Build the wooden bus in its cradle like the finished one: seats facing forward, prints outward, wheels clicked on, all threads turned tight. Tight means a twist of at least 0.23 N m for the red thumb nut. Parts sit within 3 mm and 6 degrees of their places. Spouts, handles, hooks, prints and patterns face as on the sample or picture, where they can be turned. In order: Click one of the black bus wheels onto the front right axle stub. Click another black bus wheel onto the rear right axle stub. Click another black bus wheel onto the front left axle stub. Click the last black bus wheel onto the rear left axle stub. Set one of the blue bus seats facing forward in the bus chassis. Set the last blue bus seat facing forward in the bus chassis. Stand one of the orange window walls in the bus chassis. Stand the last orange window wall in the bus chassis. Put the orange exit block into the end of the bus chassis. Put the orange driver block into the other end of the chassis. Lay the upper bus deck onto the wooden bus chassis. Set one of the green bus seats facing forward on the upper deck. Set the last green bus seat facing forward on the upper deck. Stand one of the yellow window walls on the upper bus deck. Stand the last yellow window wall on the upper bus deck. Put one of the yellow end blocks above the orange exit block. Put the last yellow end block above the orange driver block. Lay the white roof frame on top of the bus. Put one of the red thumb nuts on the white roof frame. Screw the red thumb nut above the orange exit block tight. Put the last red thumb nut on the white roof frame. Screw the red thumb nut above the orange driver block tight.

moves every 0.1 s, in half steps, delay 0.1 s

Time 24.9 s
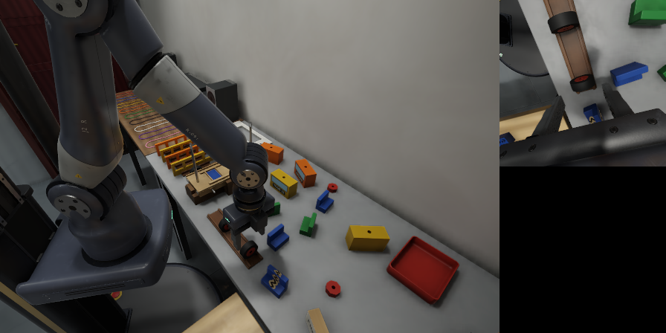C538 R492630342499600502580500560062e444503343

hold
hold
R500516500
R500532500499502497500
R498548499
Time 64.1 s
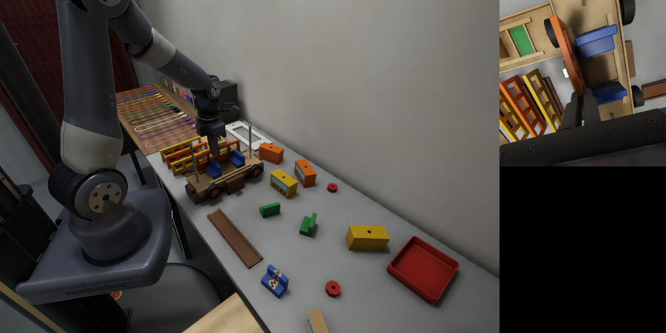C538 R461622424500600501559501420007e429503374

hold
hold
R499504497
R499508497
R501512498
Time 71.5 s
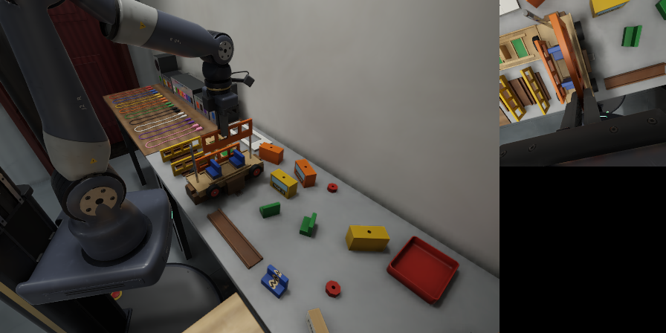C538 R473596407499600501560501420007e420498355

R500600500
R501584498
R499562497
R498534499
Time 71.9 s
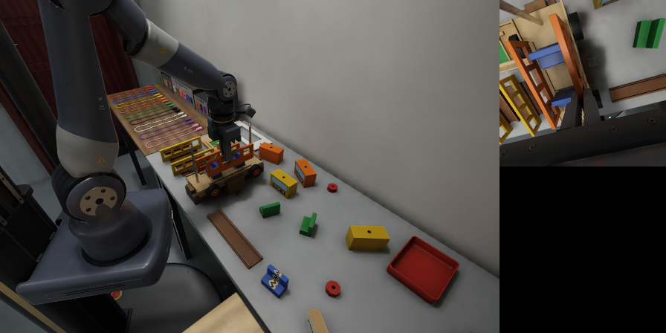C538 R474617407499600501560501420007e430501364

hold
hold
hold
R499498497
hold
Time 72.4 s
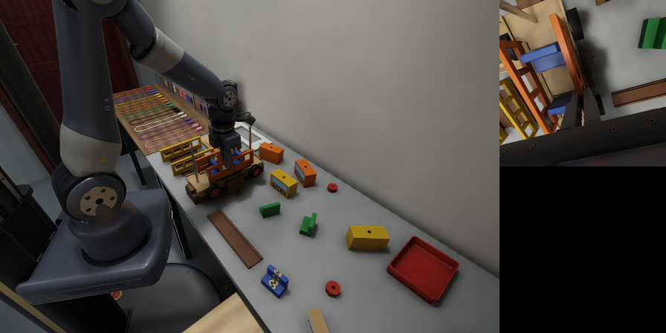C538 R474622407500600501560501420007e432502367

R499502497
R499510497
R499514497
R498516499
R500512500
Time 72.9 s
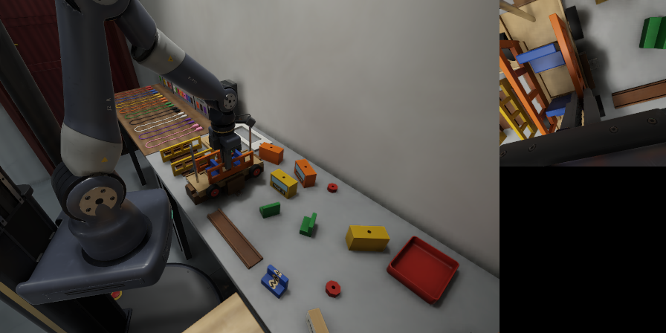C538 R474624407500600501560501420007e434503368

hold
R501500498
hold
hold
R499500497500500500515
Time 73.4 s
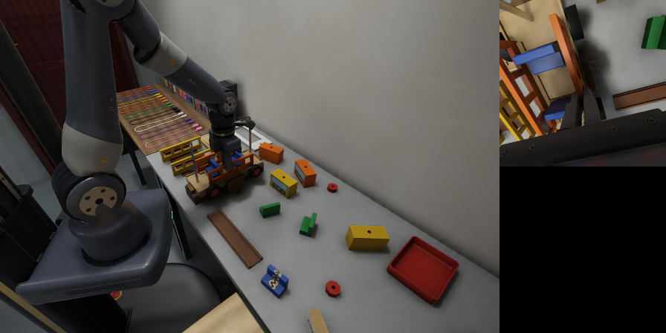C538 R474625407500600501560501420007e434503368

hold
hold
hold
hold
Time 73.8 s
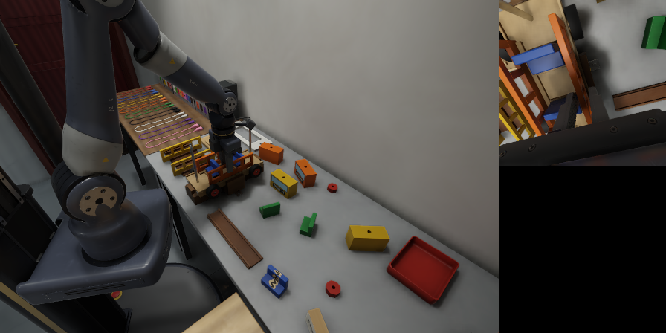C538 R474626407500600501560501420022e434503368

hold
R498488499
R498468499
R500444500502506501500
R502428501504516505500
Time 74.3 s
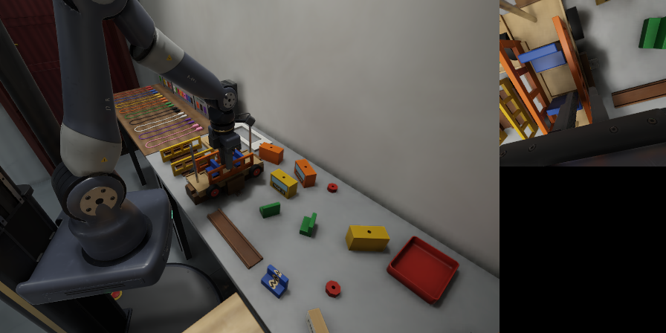C538 R473621407500600501559501419022e433502367

R507414507505526508531
R515402517503534509500
R527402527503536509500
R539408540503536509500
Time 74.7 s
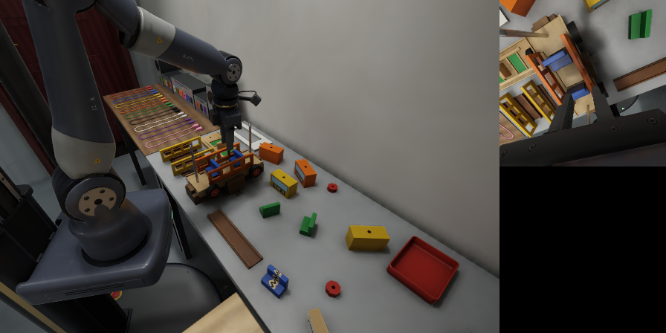C538 R476602410495600505541507409035e426499360

R552426553502536511500
R563446565502536511500
R572470573502536511500
R575494575502536511500
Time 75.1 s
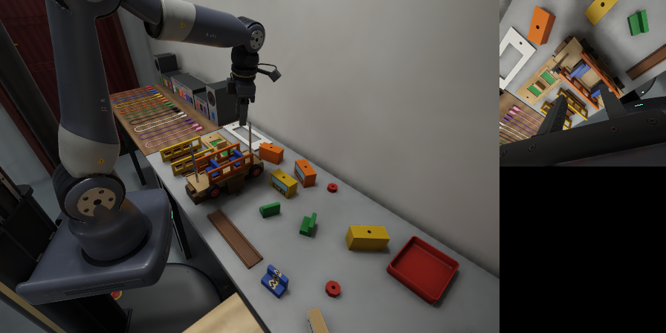C538 R487587422489599509515511402053e432501364

R573518574500536512500
R568538571500536512500
R563556565501536513500
R556570558501536513500
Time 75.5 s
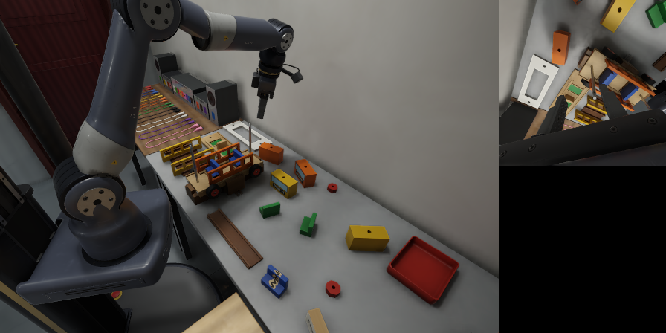C538 R503592438482598513487510401053e449512377

R547582549500536512500
R539592540500536512500
R526596529500534512500
R517596518498532513500
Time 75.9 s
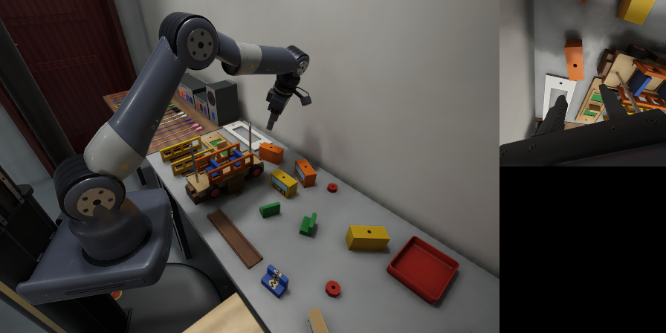C538 R513610449476596517461507408053e463528387

R510584511498528511500
R504564505498520506500
R499538502499512504500
R498516499
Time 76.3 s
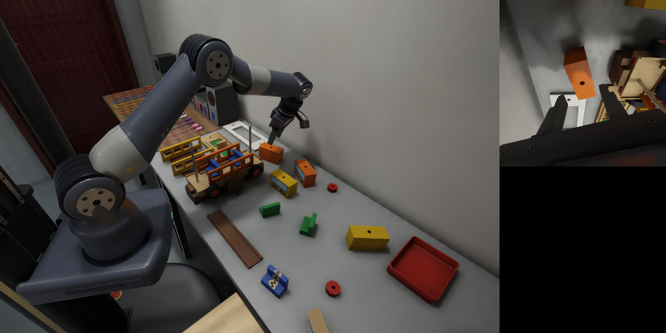C538 R515626451472594520444501417053e470538391

hold
hold
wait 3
R497496498
hold
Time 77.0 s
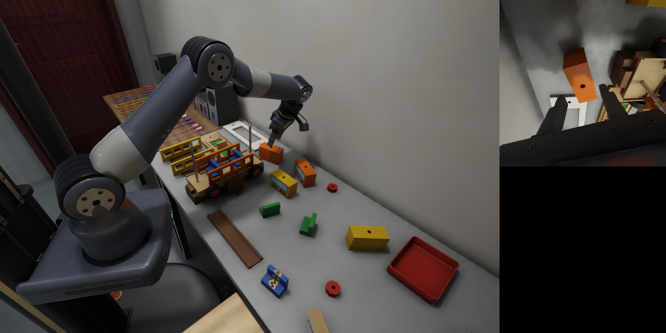C538 R515627451472594521443501418053e470539392

R499496497
hold
hold
R498510499
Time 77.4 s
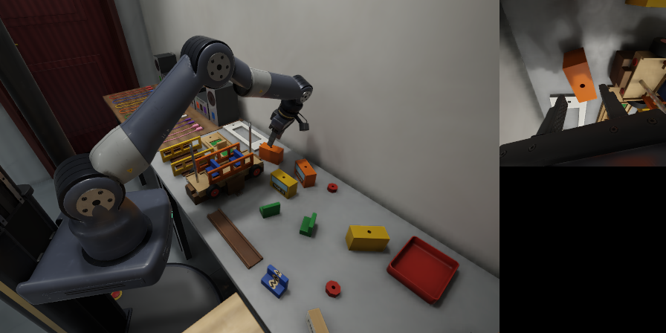C538 R515627451472594521443501418053e470539392

R498524499500502500500
R498538499
R497542498
R498538499
